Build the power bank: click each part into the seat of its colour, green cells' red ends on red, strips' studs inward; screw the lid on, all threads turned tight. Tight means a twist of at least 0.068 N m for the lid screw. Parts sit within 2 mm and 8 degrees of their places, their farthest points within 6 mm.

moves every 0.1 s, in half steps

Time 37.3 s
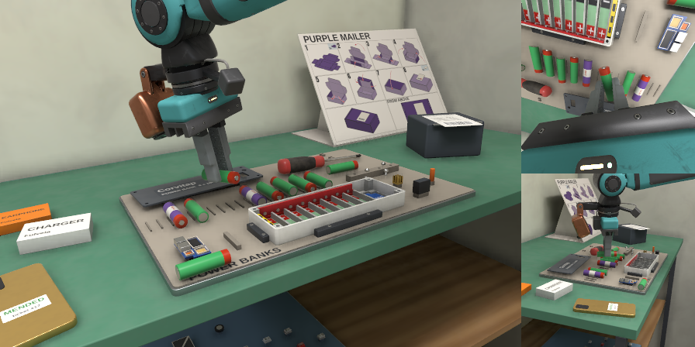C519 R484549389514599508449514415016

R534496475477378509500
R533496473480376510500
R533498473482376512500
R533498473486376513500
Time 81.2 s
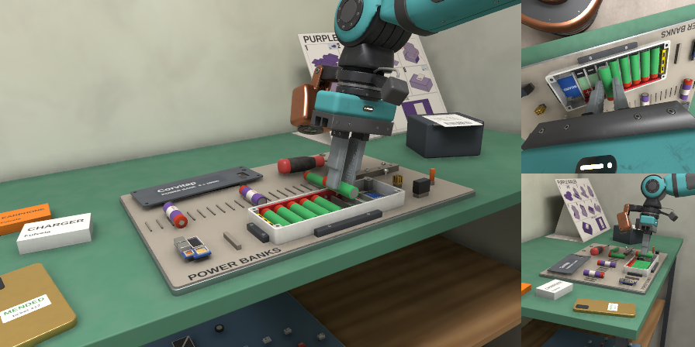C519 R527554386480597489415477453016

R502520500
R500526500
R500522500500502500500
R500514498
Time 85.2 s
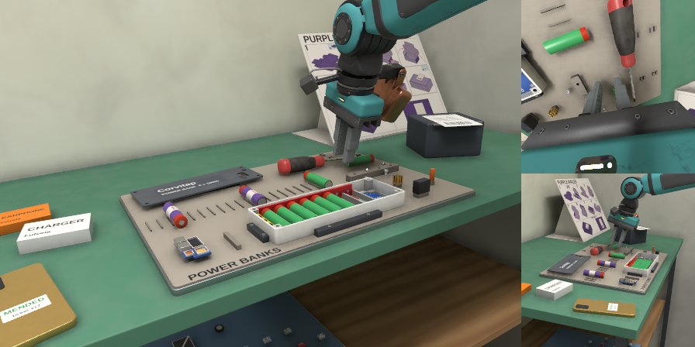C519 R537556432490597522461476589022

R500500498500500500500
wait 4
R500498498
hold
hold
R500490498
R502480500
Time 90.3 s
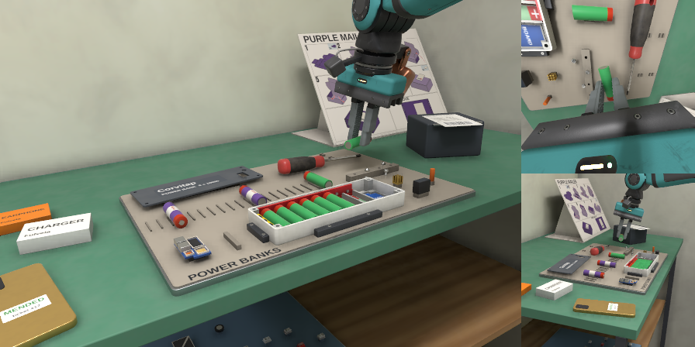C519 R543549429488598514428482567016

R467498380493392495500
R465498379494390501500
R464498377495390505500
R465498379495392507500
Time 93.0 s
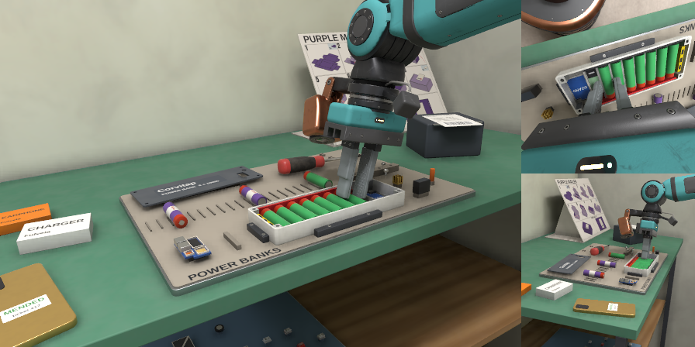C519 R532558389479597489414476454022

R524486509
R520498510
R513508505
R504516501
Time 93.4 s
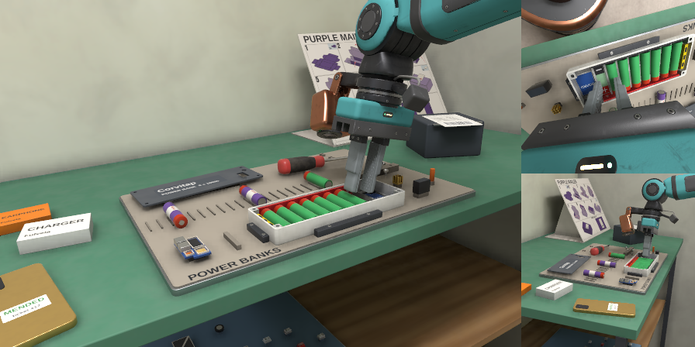C519 R535557391479597489414476454022

R504518499
R502518498
R502518498
hold
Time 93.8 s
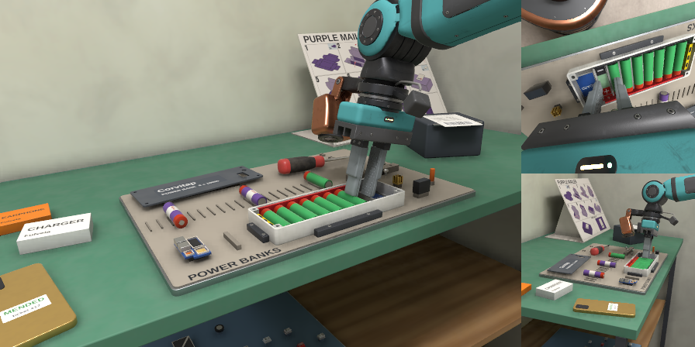C519 R535559391478597489415476454023

hold
R500508498
R500496498
R500476500
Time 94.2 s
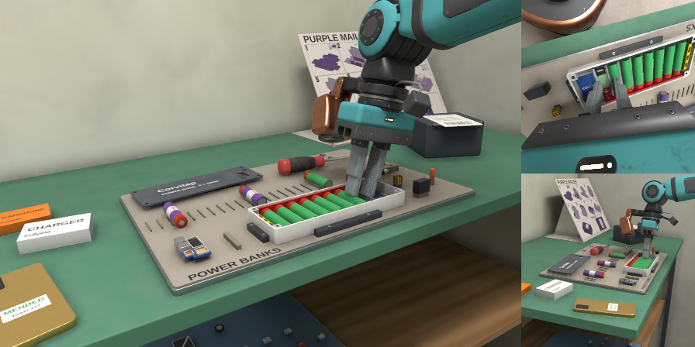C519 R535559391478597488415475454022

R498456502
R493450516
R483458534
R469476559
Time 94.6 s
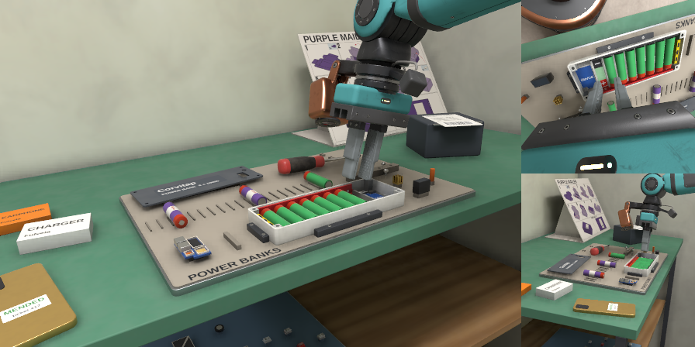C519 R534552394479597489414476454022

R457488580
R453498589
R455504587
R463514569
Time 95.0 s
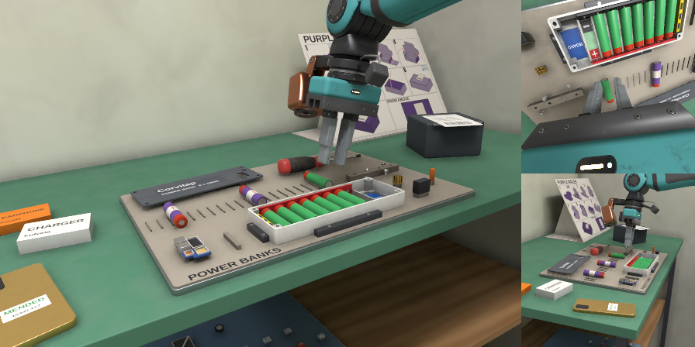C519 R526551408480597488414477454022

R474522550
R485526528
R494524511
R500516500
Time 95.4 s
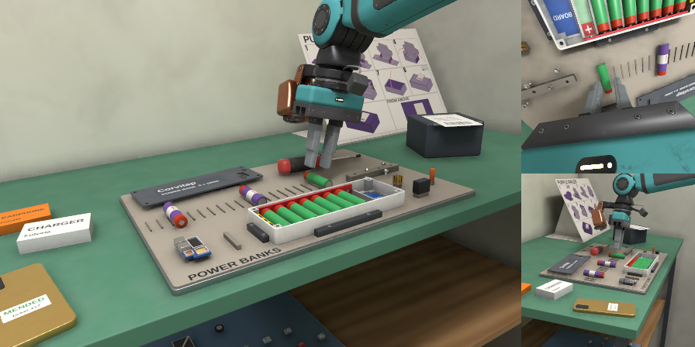C519 R522555415480597488414476454022

hold
hold
hold
R500508500
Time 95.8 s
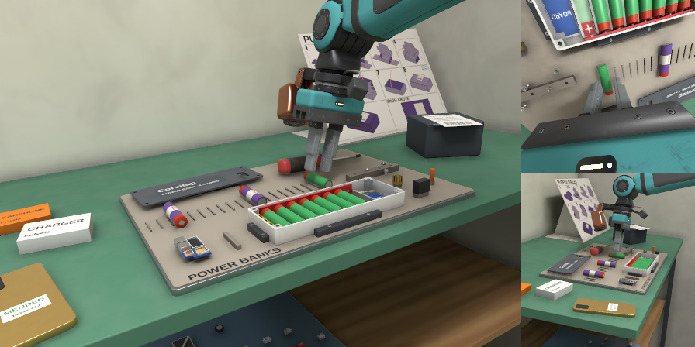C519 R522556415479597489414476454022

R500516500502498500500
R502522500
R502520498
R502514498
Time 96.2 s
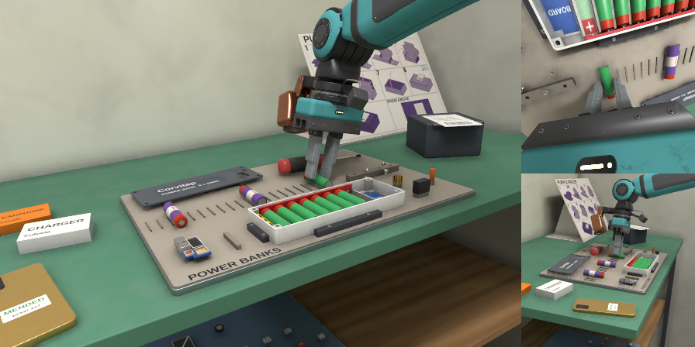C519 R523560415480597489415477453022

R500508498
hold
R502500498
R502498498500500500478
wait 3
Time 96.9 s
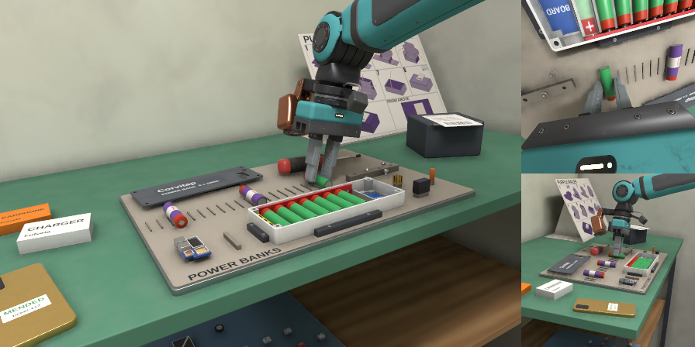C519 R522561415480597489415477453022

hold
hold
hold
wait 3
R500488500
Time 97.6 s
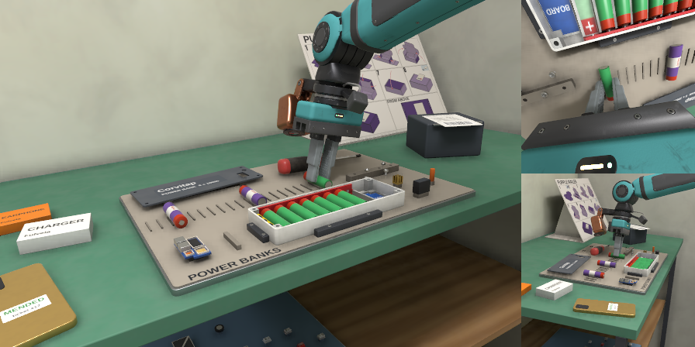C519 R522561415480597489415477453016

R500474500
R502456500
R503444495
R507442486
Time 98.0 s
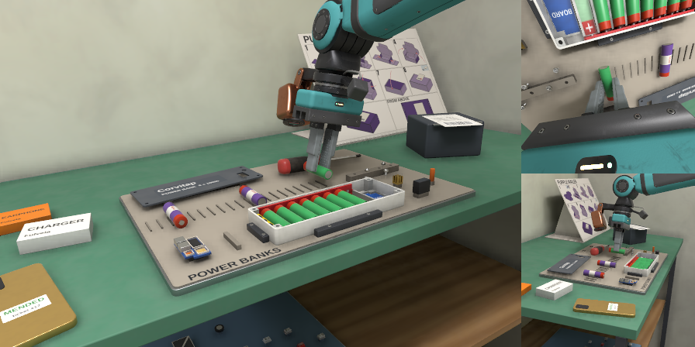C519 R523555415480597489415477453016

R515450472
R530468449
R542484428
R551494412
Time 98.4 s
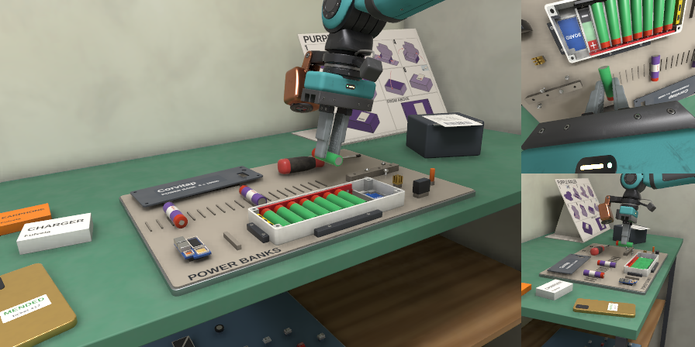C519 R527549408480597489415477453016

R552498408
R547510419
R536520437
R523526463
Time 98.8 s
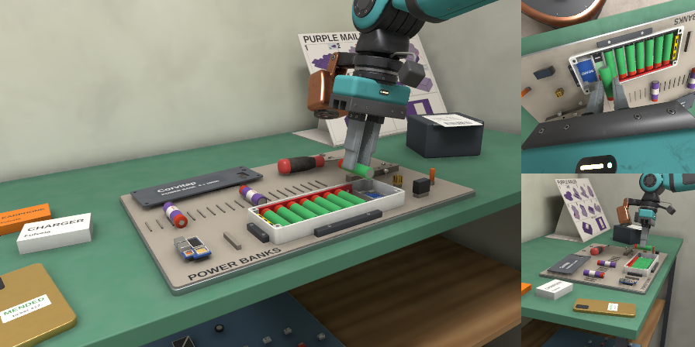C519 R535550394479597489415477453016

R510522482
R503514495
R502506498
hold
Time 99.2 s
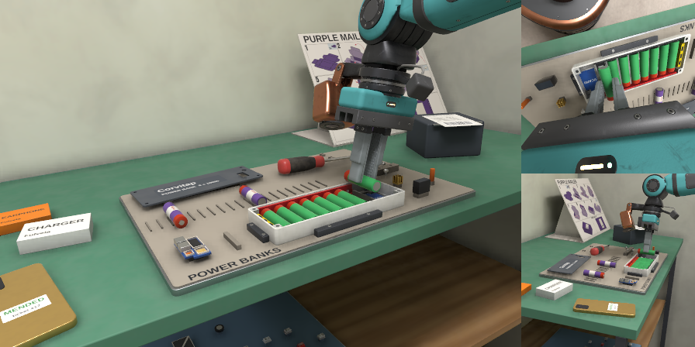C519 R536554392480597489415477453016

R502498498
hold
R500500500
R502510500
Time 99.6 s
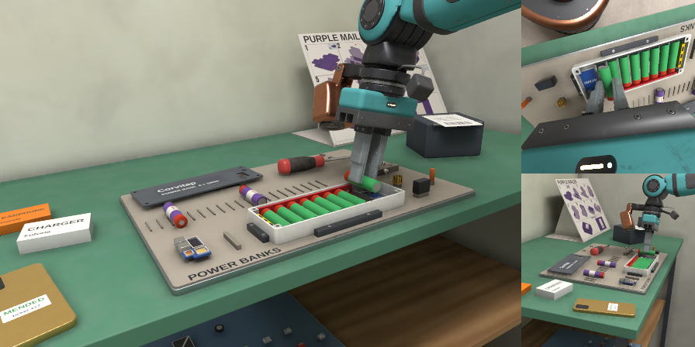C519 R536554392480597489415477453016

R502520498500502500500
R502524498
R500522498
R500514500
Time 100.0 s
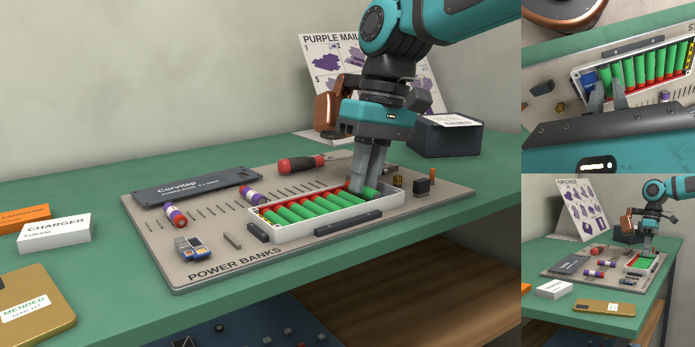C519 R536558392480597489414477454016

R502510500500500500510
R502504500500500500506
R502500498
hold
R502498498
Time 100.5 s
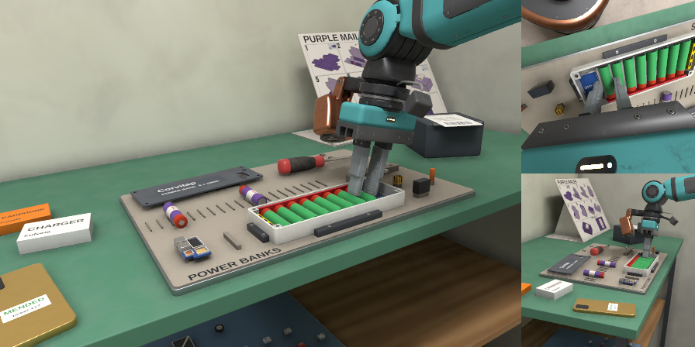C519 R536559392480597489414477454022

R502490500
R506484501
R516482507
R522488510
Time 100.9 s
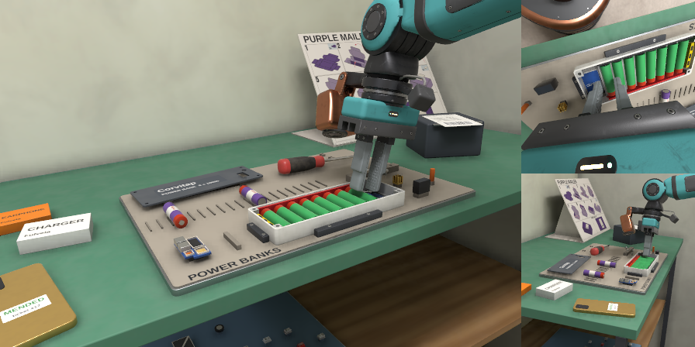C519 R538557392480597489414477454022

R520498510
R513508505
R506516501
R502518500
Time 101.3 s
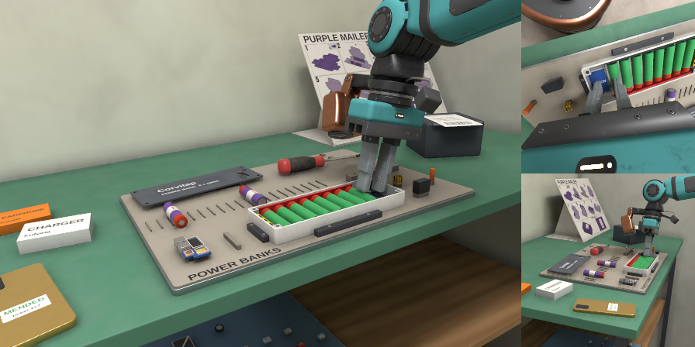C519 R540558394480597489414477454022

R502518500
R502518500
hold
hold
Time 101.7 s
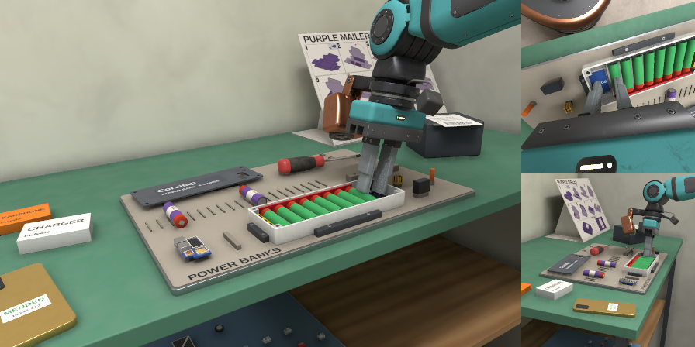C519 R540559394478597489415476454023

R500506498
R500492498
R500472498
R493452495502504498517
